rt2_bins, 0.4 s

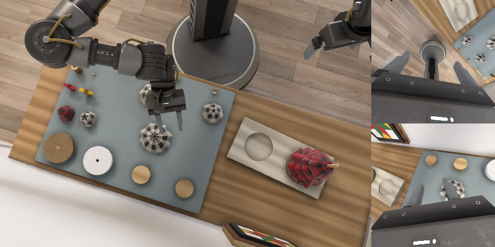R 517 -335 184, 71 -4 -70, -7 -100 -1, 48. L 447 100 409, 0 0 -100, 0 -100 0, 110. Base. Camera 667 -325 1182, -15 4 -99, 23 97 0

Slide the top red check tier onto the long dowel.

0 93 60 114 127 129 85 143 128 128 128 128 128 128 0 128 128 128
